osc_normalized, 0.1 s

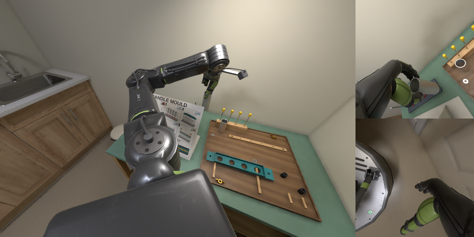R 123 -332 437, -71 23 -67, 61 -28 -74, 96, tips 15 -12 123, 21 106 124, 4 106 125, -13 107 122, -28 104 102. L 349 547 1115, -15 13 -98, -66 -75 0, 33, tips 14 -21 124, 25 -69 126, 6 -68 125, -10 -42 56, -22 -41 51. Base. Head 73 42. Camera 45 82 1426, 22 71 -67, 96 -29 0

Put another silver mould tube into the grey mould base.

[0.000, 0.000, 0.000, 0.000, 0.000, 0.000, -1.00, 0.000, 0.000, 0.000, 0.000, 0.000, 0.000, 0.000, 0.000, 0.000, 0.000, 0.000, 0.000, 0.000, 0.000, 0.000, -0.095, 0.132, 0.010, -0.001, -0.002, 0.091, 0.63, 0.000, 0.000, 0.000, 0.000, 0.000, 0.000, 0.000, 0.000, 0.000, 0.000, 0.000, 0.000, 0.000, 0.000, 0.000, 0.000, 0.000, 0.000, 0.000, 0.000]
